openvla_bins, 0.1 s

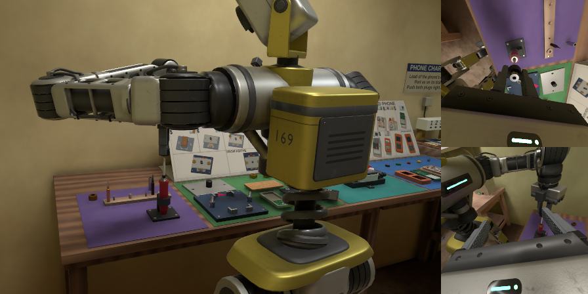R 46 -124 1028, -60 39 -70, -80 -25 54, 110. L -154 5 1001, -4 97 24, 1 -24 97, 27. Base. Camera 452, 5 -97 -24

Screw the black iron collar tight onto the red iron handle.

128 128 128 128 128 128 255 128 131 129 128 128 128 0 128 128 128
